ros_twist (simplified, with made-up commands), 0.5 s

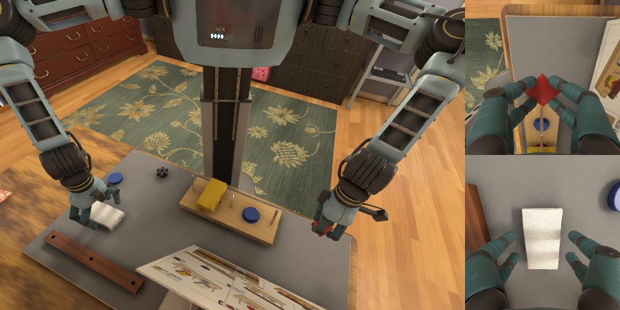R 373 -399 47, 0 0 -100, -89 46 0, 72, tips 19 -44 131, 19 44 131, -19 44 131, -19 -44 131. L 487 212 139, 1 0 -100, 88 -47 0, 16, tips 19 16 131, 19 -16 130, -19 -16 130, -19 17 131. Base. Camera 720 -85 651, -68 11 -72, 8 99 8

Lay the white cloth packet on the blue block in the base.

right_twist: {linear: {x: -0.001, y: 0.001, z: -0.025}, angular: {x: 0.00, y: 0.00, z: 0.00}}
right_gripper: {position: 0.073}
right_thumb: {thumb_x: 0.000, thumb_y: 0.000, thumb_z: 0.000}
right_index: {index_x: 0.000, index_y: 0.000, index_z: 0.000}
right_middle: {middle_x: 0.000, middle_y: 0.000, middle_z: 0.000}
right_ring: {ring_x: 0.000, ring_y: 0.000, ring_z: 0.000}
left_twist: {linear: {x: 0.000, y: 0.000, z: 0.000}, angular: {x: 0.00, y: 0.00, z: 0.00}}
left_gripper: {position: 0.001}
left_thumb: {thumb_x: 0.000, thumb_y: 0.000, thumb_z: 0.000}
left_index: {index_x: 0.000, index_y: 0.000, index_z: 0.000}
left_middle: {middle_x: 0.000, middle_y: 0.000, middle_z: 0.000}
left_ring: {ring_x: 0.000, ring_y: 0.000, ring_z: 0.000}
cmd_vel: {linear: {x: 0.000, y: 0.000}, angular: {z: 0.000}}
